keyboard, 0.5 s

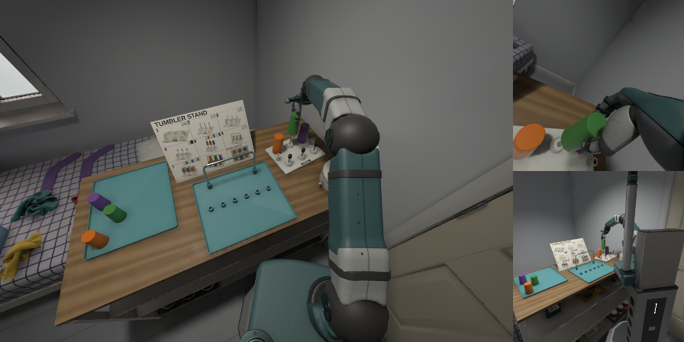R 190 549 753, -1 100 0, 2 0 100, 42, tips 16 17 125, 24 74 125, 6 74 125. Base. Camera 765, 0 79 61, 100 0 0

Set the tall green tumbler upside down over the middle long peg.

> f69 x15
